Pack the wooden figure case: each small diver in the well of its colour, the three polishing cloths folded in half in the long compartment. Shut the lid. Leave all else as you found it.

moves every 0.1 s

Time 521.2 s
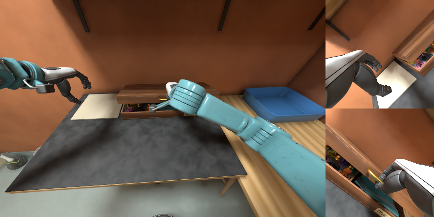C543 R509578343497594534494465594000t512546622i517553624m507545563e577573297 L424560336502597526492526404059t515490624i521416626m504416626e370539251 E497543

R500517494
R500516495
R500515496
R501513497
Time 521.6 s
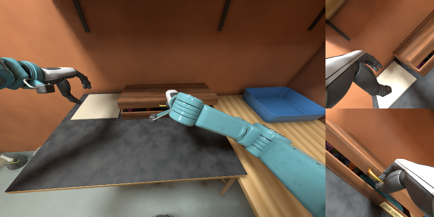C543 R509585341497594534494466594000t512546622i517552624m507545563e578578294 L424560336502597526492526404059t515490624i521416626m504416626e370539251 E497543

R501511498
R500509498e503501499
R500507499e502500500
R500505499e501501499
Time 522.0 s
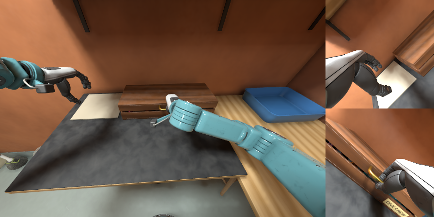C543 R509589340498594534494465594000t512546622i517552624m507545563e580579293 L424560336502597526492526404059t515490624i521416626m504416626e370539251 E497543

R500504499
hold
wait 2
Rt504513494i502487494
R500500499t500501500i500499500
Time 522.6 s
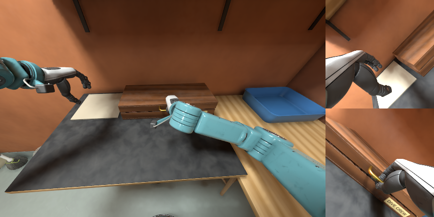C543 R509590340497594534494466594000t511546622i517553624m507545563e580579293 L424560336502597526492526404059t515490624i521416626m504416626e370539251 E497543

Rt500499500i500501500
Rt500499500i500501500
Rt501493500i499505500m500500502
Rt503487501i499509501m500501504
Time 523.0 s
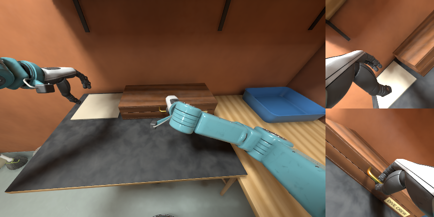C543 R509590340497594534494466594000t511542623i517555624m507545563e580579293 L424560336502597526492526404059t515490624i521416626m504416626e370539251 E497543

Rt504485501i498508501m500500505
Rt503490501m500498508
Rt501496500i499502500m500498506
hold
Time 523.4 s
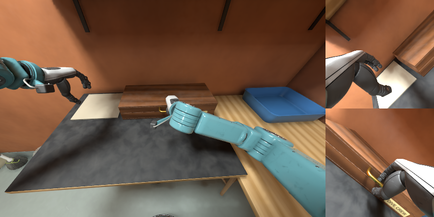C543 R509590340497594534494466594010t515529624i515563625m507543571e580579293 L424560336502597526492526404059t515490624i521416626m504416626e370539251 E497543

Rt500501500i500501500m500500502
Rm500500502
hold
Ri499502500
hold
R500498499 Lt500505500i500496500m500495500
R500495498 Lt500511500i500490500m500490500
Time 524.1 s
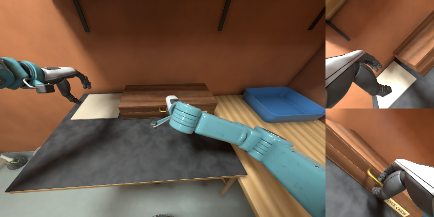C543 R509590340497594534494466594009t515530624i515564625m507543574e580579293 L424560336502597526492526404061t515491624i521415626m504415626e370539251 E497543

R500490496 Lt500515500i500485500m500485500
R500484493 Lt500517499i500483499m500483500
R501479492i500499500 Lt500513499m500487500
R501478493 Li500494499
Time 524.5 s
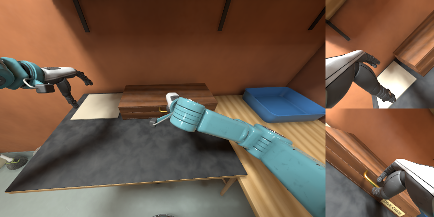C543 R509584337497594534494465594010t515530624i515565625m507543574e579577294 L424560336502597526492526404096t515510624i522396625m504396626e370539251 E497543

R502479495499500499500t500493500i500506500
R506479497t500487500i500512500
R509480498t500483500i500517500
R513482498500499500500t500481500i500519500e509489502
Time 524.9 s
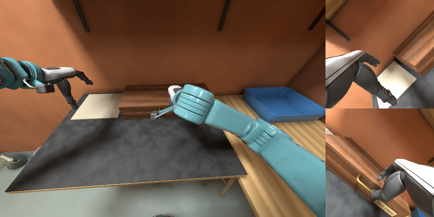C543 R511575336498594534494466594025t515519624i515575625m507543574e578573297 L424560336502597526492526404096t515512623i522396625m504394626e370539251 E497543

R515483498t500481500i500519500e513489501
R516484499499499500500t500482500i500518500
R517485499499499500500t500482499i500517499
R518487500499498500500t500486499i500513498
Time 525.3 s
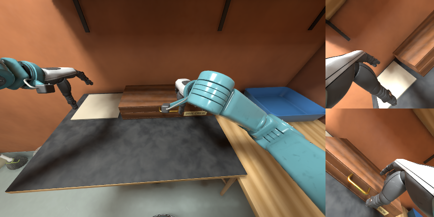C543 R518569335497594533493467594060t515496624i515599625m507543574e583570297 L424561336502597526492526404096t515512623i522396625m504394626e370539251 E497543

R519488500t501491499
R520489500499499500500e519491496
R520490500499499500500e524486495
R520490501e525485494
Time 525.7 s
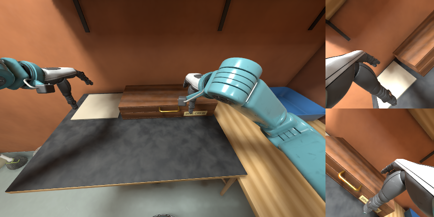C543 R526564335496595532491468594071t515488623i515604624m507543574e591566295 L424561336502597526492526404096t515512623i522396625m504394626e370539251 E497543

R521491501500499500500
R521491501500498500500
R521493501
R521493501499499500500
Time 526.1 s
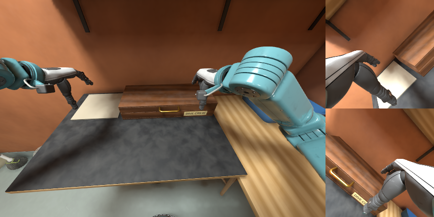C543 R534560335496595532489468594071t515488623i515604624m507543574e600563291 L424561336502597526492526404096t515512623i522396625m504394626e370539251 E497543

R522494502499499500500
R522494502
R522495502500499499500
R522496502500498499500
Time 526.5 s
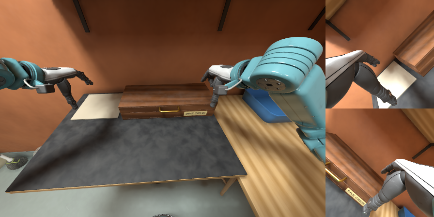C543 R544558336496595531487469594071t515488623i515604624m507543574e608562286 L424561336502597526492526404096t515512623i522396625m504394626e370539251 E497543

R523497503
R523498503500499500500
R519499503500499500500
R514500502
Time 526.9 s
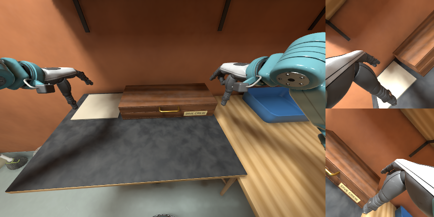C543 R553557337495595531485469594071t515488623i515604624m507543574e615561279 L424561336502597526492526404096t515512623i522396625m504394626e370539251 E497543

R508500501
R504499501
hold
R500500500
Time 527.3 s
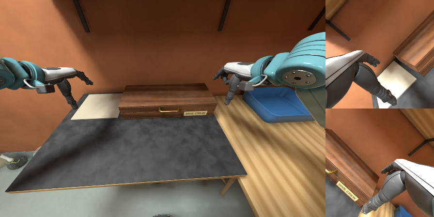C543 R555557338495595531485469594071t515488623i515604624m507543574e616561278 L424561336502597526492526404096t515512623i522396625m504394626e370539251 E497543

hold
hold
hold
hold
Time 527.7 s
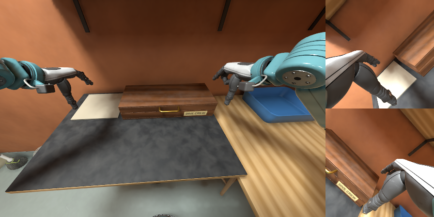C543 R555557337495595531485469594071t515488623i515604624m507543574e616561278 L424561336502597526492526404096t515512623i522396625m504394626e370539251 E497543

hold
hold
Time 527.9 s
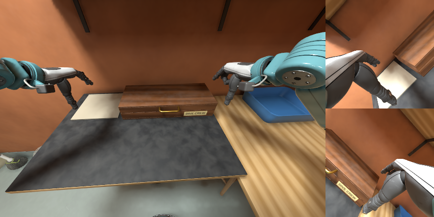C543 R555557337495595531485469594071t515488623i515604624m507543574e616561278 L424561336502597526492526404096t515512623i522396625m504394626e370539251 E497543

hold
hold
hold
hold
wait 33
done
